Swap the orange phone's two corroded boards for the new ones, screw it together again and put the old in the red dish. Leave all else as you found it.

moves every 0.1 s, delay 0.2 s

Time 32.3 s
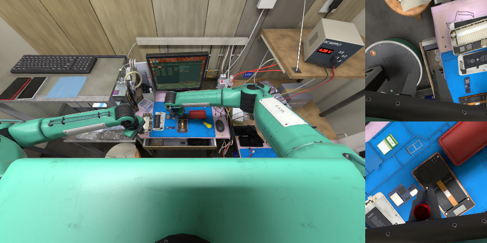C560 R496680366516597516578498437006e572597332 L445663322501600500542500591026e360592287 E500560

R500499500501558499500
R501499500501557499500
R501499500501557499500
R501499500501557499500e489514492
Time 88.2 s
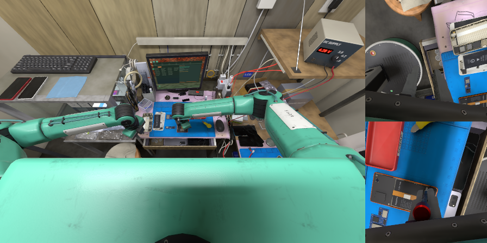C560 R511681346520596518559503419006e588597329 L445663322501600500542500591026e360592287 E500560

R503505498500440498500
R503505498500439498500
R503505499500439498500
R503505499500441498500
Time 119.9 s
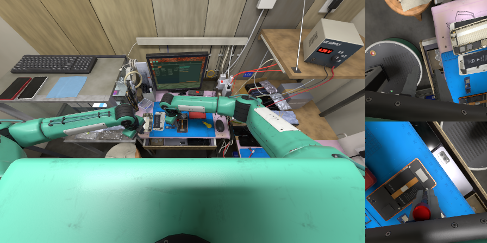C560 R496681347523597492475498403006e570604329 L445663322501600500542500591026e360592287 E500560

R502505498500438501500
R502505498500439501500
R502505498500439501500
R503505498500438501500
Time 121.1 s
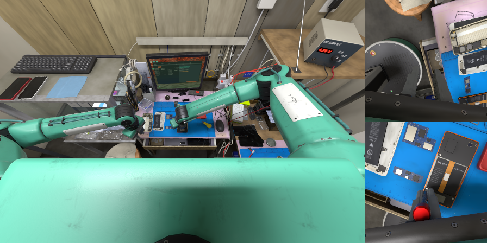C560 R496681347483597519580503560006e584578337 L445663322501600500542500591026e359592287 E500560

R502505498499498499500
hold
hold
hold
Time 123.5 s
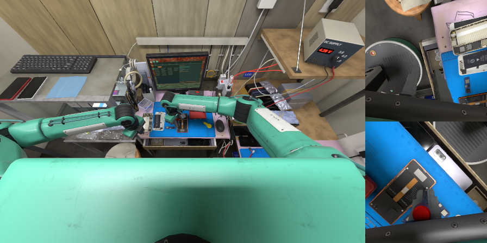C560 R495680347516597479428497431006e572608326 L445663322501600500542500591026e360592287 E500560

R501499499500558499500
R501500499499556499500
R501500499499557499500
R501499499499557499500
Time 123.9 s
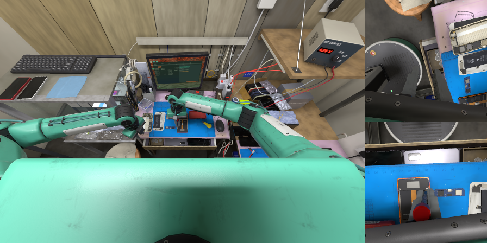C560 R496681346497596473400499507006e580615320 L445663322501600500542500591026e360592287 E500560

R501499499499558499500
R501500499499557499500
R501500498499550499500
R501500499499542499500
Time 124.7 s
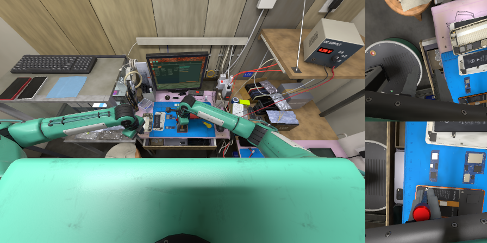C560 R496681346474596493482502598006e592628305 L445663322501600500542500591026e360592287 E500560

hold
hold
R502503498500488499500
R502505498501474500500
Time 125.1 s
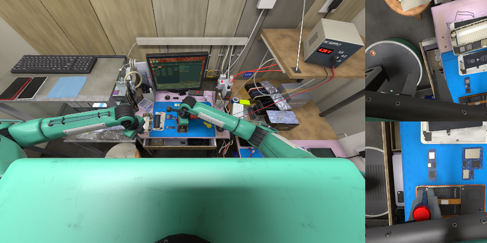C560 R496681346473596494485502599006e592629304 L445663322501600500542500591026e360592287 E500560

R502505498501458500500
R502505499501446500500
R502505499501440500500
R502505499502439500500
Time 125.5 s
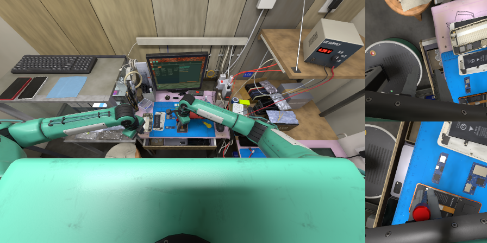C560 R496681347478596482436500577006e589623312 L445663322500600500542500591026e359592287 E500560

R502505498502439500500
R502505498502439500500
R502505498502439501500
R502505498501440501500
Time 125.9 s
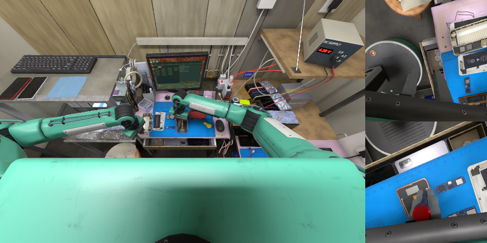C560 R496681347499596473400498499006e579614321 L445663322501600500542500591026e360592287 E500560

R502505498501439501500
R501505498501438501500
R502505498502438501500e489488508
R502505498501438502500
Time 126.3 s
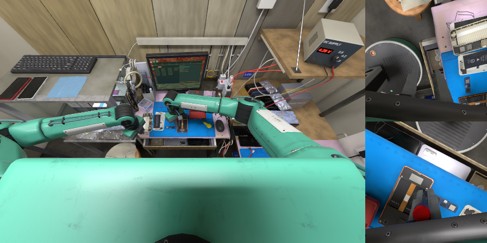C560 R496681347518597482436498423006e572606327 L445663322501600500542500591026e360592287 E500560

R502505498501439502500
R502505498501438501500
R502505498500439501500
R502505498500439501500
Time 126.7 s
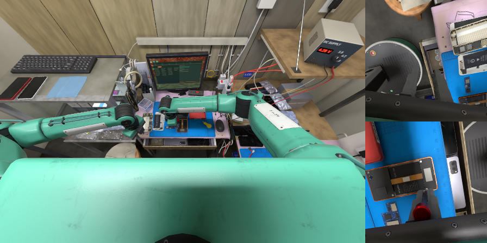C560 R496681347523597504519499402006e571600331 L445663322501600500542500591026e360592287 E500560

R502505498500439501500
R502505498500439501500
R503505498500439501500
R503505498500439501500
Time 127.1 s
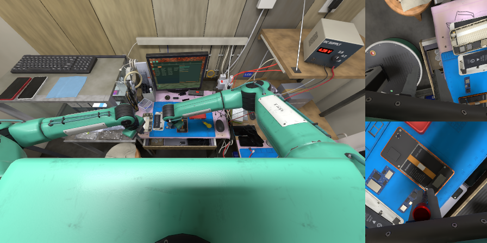C560 R496681347511597521588501452006e575591334 L445663322501600500542500591026e360592287 E500560

R503505498500439501500
R503505498500441500500
R503505498500452500500
R503505498500464500500
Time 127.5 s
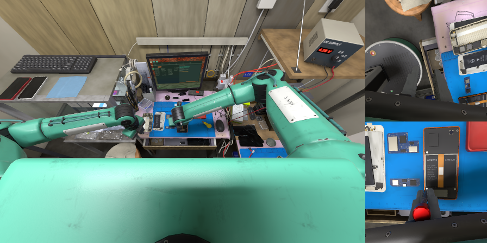C560 R496681347489597522593503536006e582581337 L445663322501600500542500591026e359592287 E500560

R503505498500480499500
hold
hold
R501502499499500499500
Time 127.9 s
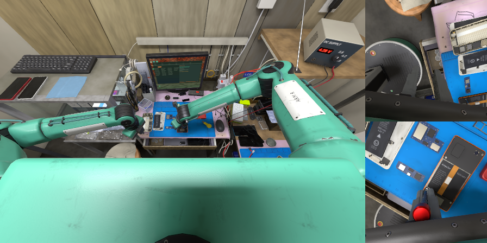C560 R496681347482597518576503564006e584576337 L445663322501600500542500591026e360592287 E500560

R500499499499502499500
R500498499499512499500
R501498499499525499500
R501498499499540499500
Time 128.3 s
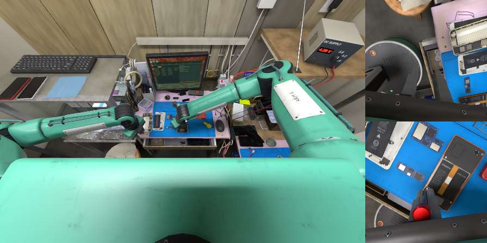C560 R496681346484597518581503559006e583577337 L445663322501600500542500591026e360592287 E500560

R500499500499551499500
R500500500499557498500
R501499500499558498500
R501499500500558499500
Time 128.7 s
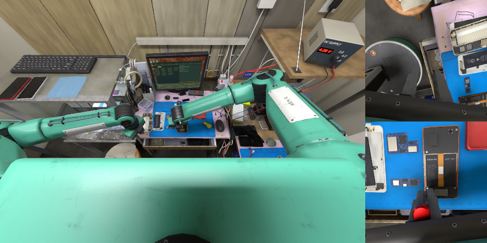C560 R496681346500598522600501493006e579586335 L445663322501600500542500591026e359592287 E500560

R501499499500558499500
R500499499499558499500
R500499500499558499500
R501500500499558499500
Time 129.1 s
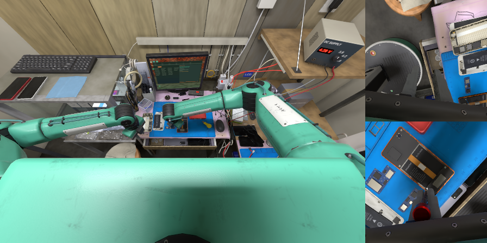C560 R496680346518597513561499421006e573595332 L445663322501600500542500591026e360592287 E500560

R501500499499557499500
R501499499499559499500
R501499500499558498500
R502499500499558498500
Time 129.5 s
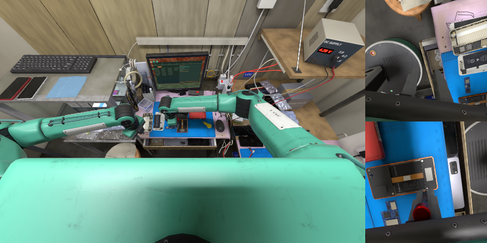C560 R495680346523597493480497402006e571603329 L445663322501600500542500591026e360592287 E500560

R501500499499558499500
R501500499500558499500
R502500499499558499500
R501499499499558499500
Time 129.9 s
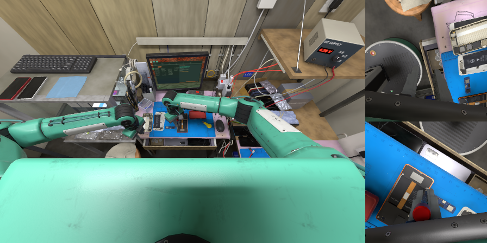C560 R496681347511596476413498451006e574610324 L445663322501600500542500591026e360592287 E500560

R501499499499558499500
R501499498499558498500
R502499499499557499500
R501500499499551499500
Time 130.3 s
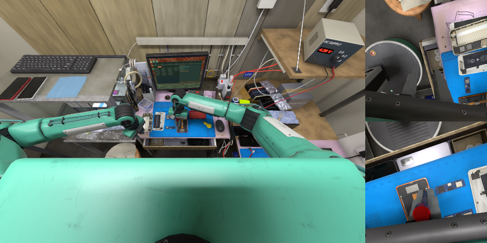C560 R496681346490596475406500534006e584617318 L445663322501600500542500591026e360592287 E500560

R501501499499542499500
R501502499499531499500
R501502499500521500500
R501501499500511500500
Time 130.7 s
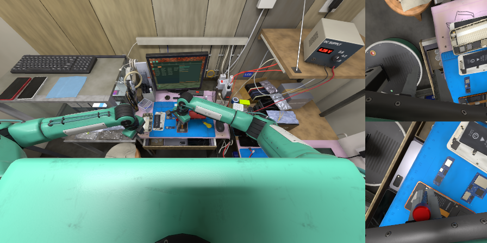C560 R496681346478596484444501583006e590623311 L445663322501600500542500591026e359592287 E500560

hold
hold
hold
R501503498500488500500
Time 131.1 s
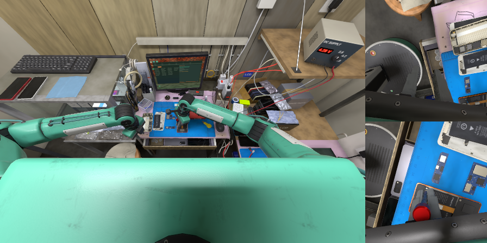C560 R496681346477596486453501588006e591624310 L445663322501600500542500591026e360592287 E500560

R502505498501475500500
R502505498501459500500
R502505498501448500500
R501505498501442500500
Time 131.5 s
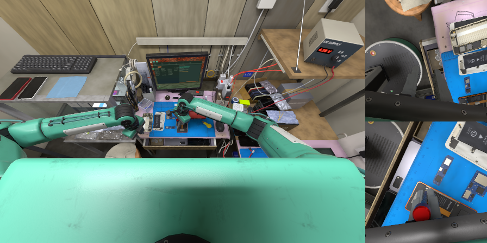C560 R496681347481596480427500569006e588621314 L445663322500600500542500591026e359592287 E500560

R501505498501441501500
R502505498501441501500
R502505498502442501500
R502505497502441501500
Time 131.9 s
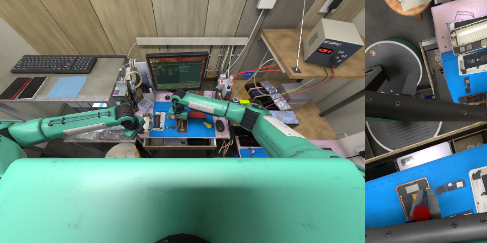C560 R496681347500596473400498493006e579613322 L445663322501600500542500591026e360592287 E500560

R502505497501441501500
R502505497501441501500
R502505498501441501500
R503505498501441501500
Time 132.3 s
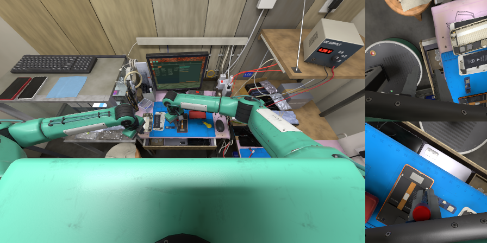C560 R496681347518597484440498420006e572605328 L445663322501600500542500591026e360592287 E500560

R503505498501441501500
R503505498501441500500
R503505498500441500500
R503505499500441500500
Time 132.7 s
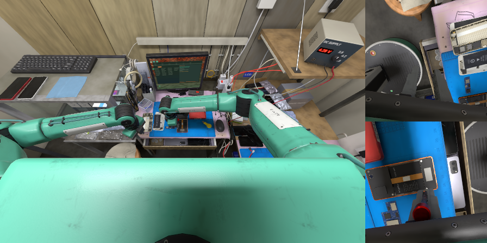C560 R496681347523597504519499402006e571598332 L445663322501600500542500591026e360592287 E500560

R503505499500441501500
R503505499501441501500
R503505498501443501500
R503505499500452500500
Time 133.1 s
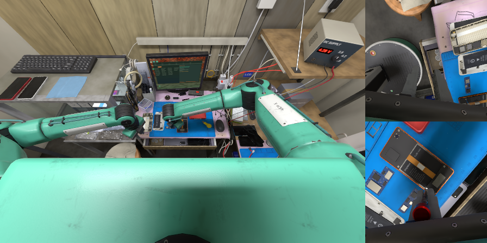C560 R496681347511597520586501449006e575590335 L445663322501600500542500591026e360592287 E500560

R503505499500465499500
R503505499500481499500
hold
hold
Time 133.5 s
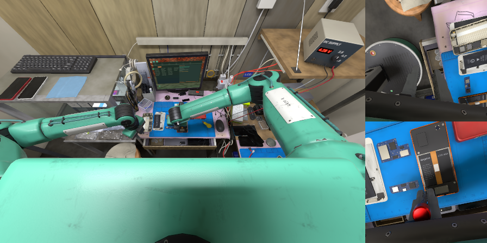C560 R496681346498597524600502499006e579584336 L445663322501600500542500591026e360592287 E500560

R503505499499499499500
R503504499499497499500 L503500503500502500500
R502501499500494499500 L506501513500506500500
R502500499500490500500 L511502526500510500500
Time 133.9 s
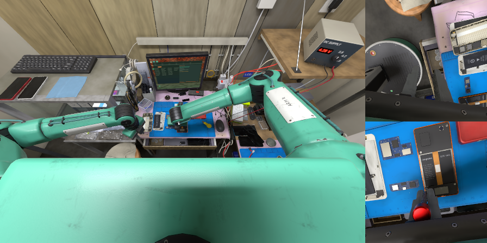C560 R496681346498597523600502501006e579584336 L445663323501600500543500590026e360592288 E500560

R503500500500487500500 L516503538500515500500
R504499500500486500500 L519505544500518501500e525503533
R505499500501486500500 L521506546500520500500
R504499500501487500500 L524506545500520500500
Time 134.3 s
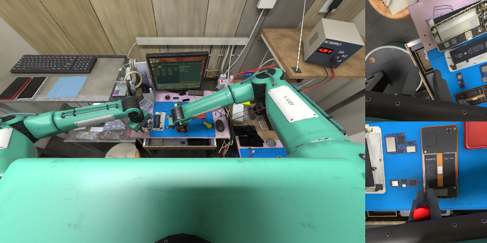C560 R496681346494597523598502517006e581582336 L451665337500600500560500580026e368594298 E500560

R504499500 L526508540500520500500
R504497499 L529510535501520500500
R504495499 L532511532501520500500
R503494499500498500500 L536513529501520500500
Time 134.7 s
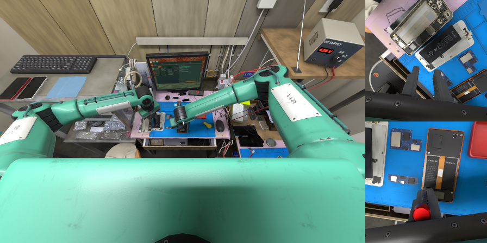C560 R498681346491597523596502529006e582580336 L461669355500600499581500559026e381596310 E500560

R503496498502493499500 L538515525501520500500
R503498498503491499500 L540516520500520500500
R502501499502494499500 L543517516500520499500
R501502499 L544518513501519499500
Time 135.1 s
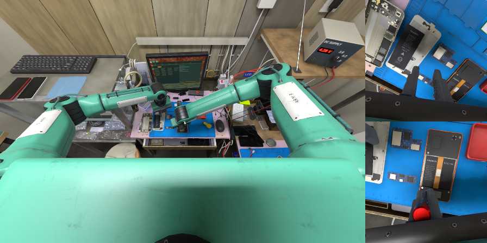C560 R499679346490597524593500536006e583578336 L477675366500600499595501532026e398599320 E500560

L543519509501518500500
R500500499 L538516507501516500500
L529512504500512500500e533503508
L518507502500507500500
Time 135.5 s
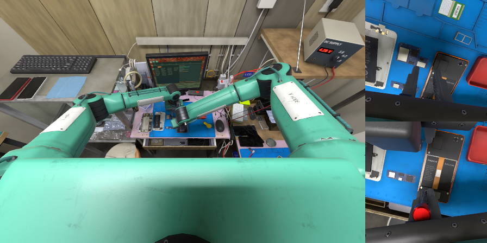C560 R499680346491597524593500538006e583578336 L495683371500600500600500506026e417603326 E500560

R500499499 L509503501
L502500500501501499500
L499499499
hold
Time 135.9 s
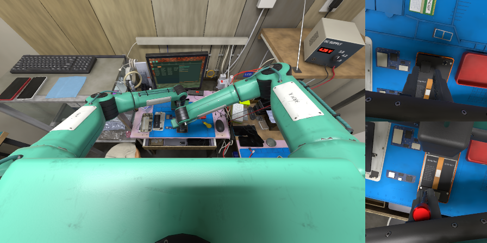C560 R499680346490597524593500538006e583578336 L500685372500600500600500499026e422603327 E500560

R500500499 L499501499
R500502499 L499506499
R499503499 L499509499
R499503499500501500500 L500509498
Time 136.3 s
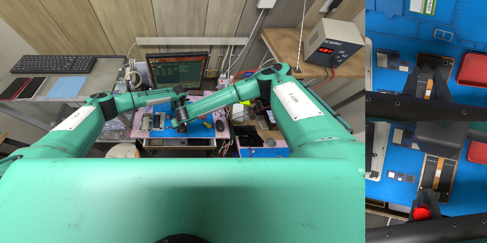C560 R499681346490597524593500538006e583578336 L499686372500600500600500499026e422603327 E500560

R500502499 L500508499
R501500499500500500500 L500506499
L500503499
L500501499
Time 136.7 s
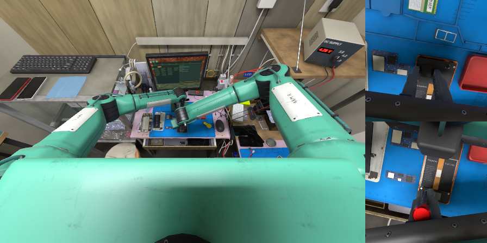C560 R499681346491597524593500537006e583579336 L499690372500600500600500499026e423605326 E500560

L500500499500500501487
hold
hold
hold
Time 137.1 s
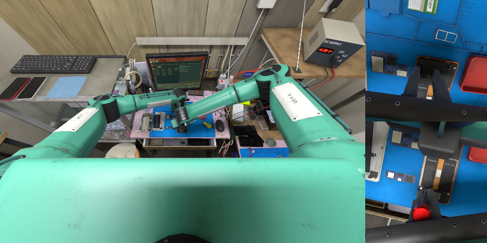C560 R499682346490597524593500537006e583579336 L499690372500600500600500499019e423605326 E500560

R500501499
R500502499
R501504499 L500500499500500500490
R501506498 L500499499
R502507498 L500498499
L500497499
L500496499
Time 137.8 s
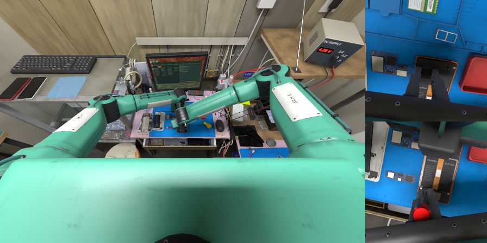C560 R499682346490596525593500537006e583579337 L499690372500600500600500499019e423605326 E500560

L500495500
L500497500
L500498500
hold
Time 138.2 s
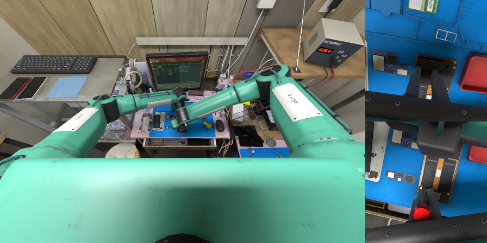C560 R499682346490596525593500537006e583579337 L499689372500600500600500499019e423605327 E500560

hold
R501501499
R500495499
R502486500499501499500 L500498499
R507478499500504500500
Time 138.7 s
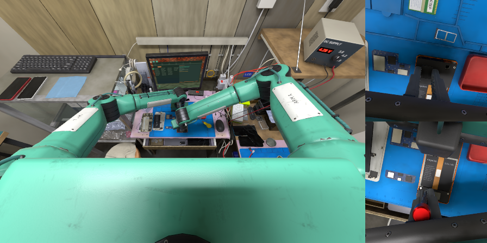C560 R499681346491597524593500537006e583579336 L499689372500600500600500499019e423605326 E500560

R527480498500514500500
R548487497500524500500 L500498498
R561491498500529500500 L498493497
R565492499500534500500 L492488493
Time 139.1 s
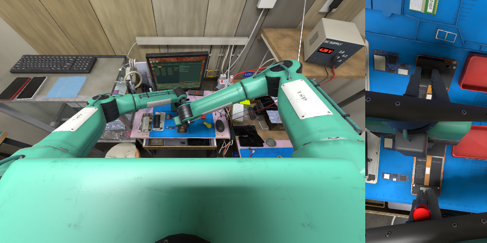C560 R510674345495597525598500519006e593575335 L499689372500600500600500499019e423605326 E500560

R559493502500538500500 L479491484
R549495506500542500500 L469497475
R538496511499547499500 L467501468
R531497516499551499500 L471501463
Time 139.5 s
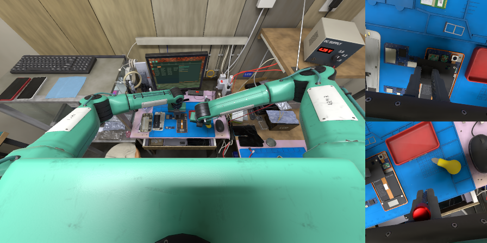C560 R534671347508597524594501465006e611575327 L491686366500600500600500499019e411603324 E500560

R527497518500553500500e504509495 L478502458
R523498518500554500500e502507497 L483501455500500500500
R514498519500553500500 L487502459
R503499521500553500500 L489505465
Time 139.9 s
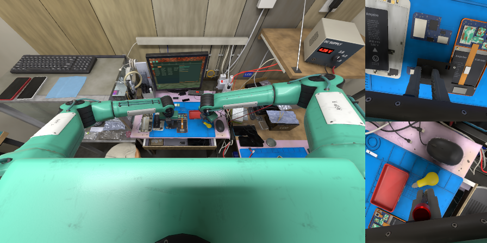C560 R546670354523597510542500409006e615579324 L482686349500600500600500499019e398604317 E500560

R491500525500553500500 L493509478
R483501526500553500500 L496513490
R477501527500553500500 L499511497
R473502525500552500500 L500505499500500500510
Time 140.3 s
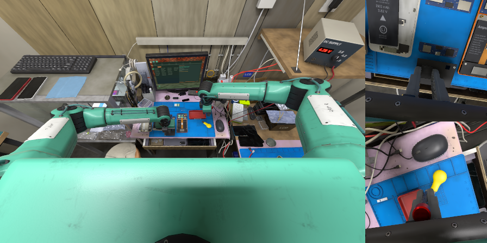C560 R544670364524597491466499406006e608585327 L478690339500600500600500499019e393606313 E500560

R465503518501548500500 L501501500
R456505511501545500500
R445507503501539500500 L500499499
R439509497500536500500 Le501497503
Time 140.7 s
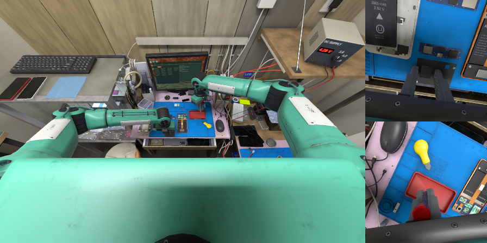C560 R530672373512597477412500452006e593591330 L478692339500600500600500499029e394607313 E500560

R444510494500530500500
R453511494500525500500
R472514496501515500500
R489516498501506501500
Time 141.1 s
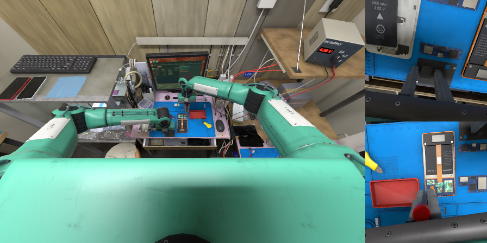C560 R506677371501597474400500496006e577598331 L478692339500600500600500499029e394606313 E500560

R498511499
hold
R501499499500500500500
hold
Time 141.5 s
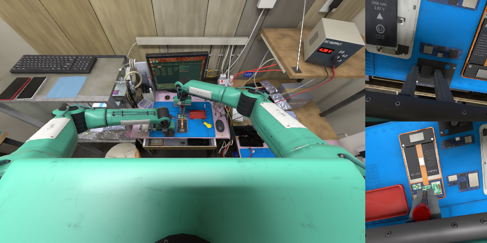C560 R503682371499597475400500501006e574600330 L478692339500600500600500499029e394606313 E500560

hold
L501495499
L501490499500499500500
L503486500500492500500
L505486500500482500507
L509490500500468500500
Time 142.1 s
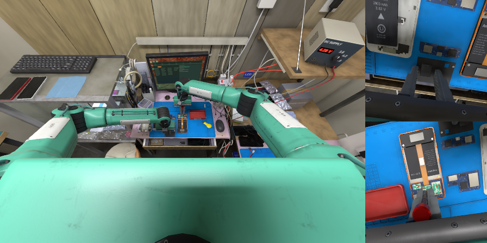C560 R503682371499597475400500501006e574600330 L478689339500600500600500501029e393605313 E500560

L512495500501457500500
L514498501501452501500
L514499501500450501500
L514499501500451500500
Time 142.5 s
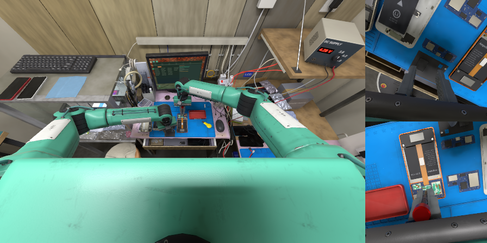C560 R503682371499597475400500501006e574600330 L483686339500600500587500549036e396611311 E500560

L513499501501451500500
L514499501501450500500
L514499501500450500500
L514498502500451500500
